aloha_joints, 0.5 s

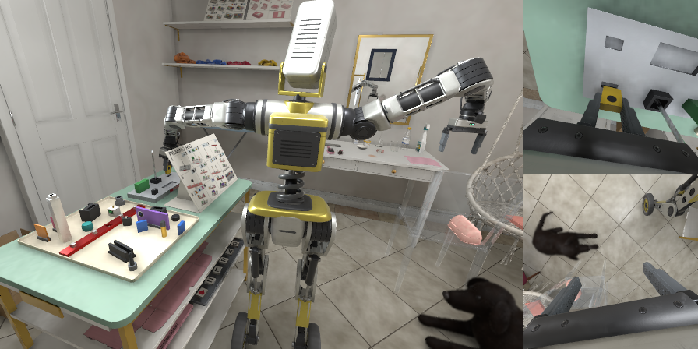R joints 29 129 -54 84 -54 78 143, 192 -649 338, 0 0 -100, 0 100 0, 110. L joints 69 74 -100 47 -84 57 -124, 362 699 76, 3 21 -98, -99 14 0, 33. Torso joints 443. Base. Camera -814 18 560, 92 11 -37, 13 -99 4
[1.211, 1.300, -1.752, 0.822, -1.462, 0.999, -2.157, 0.30, 0.509, 2.248, -0.946, 1.458, -0.945, 1.366, 2.491, 1.00, 0.443, 0.000, 0.000, 0.000]

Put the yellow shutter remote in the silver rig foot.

[1.203, 1.295, -1.752, 0.815, -1.456, 0.993, -2.160, 0.21, 0.509, 2.248, -0.946, 1.458, -0.945, 1.365, 2.491, 1.00, 0.443, 0.000, 0.000, 0.000]
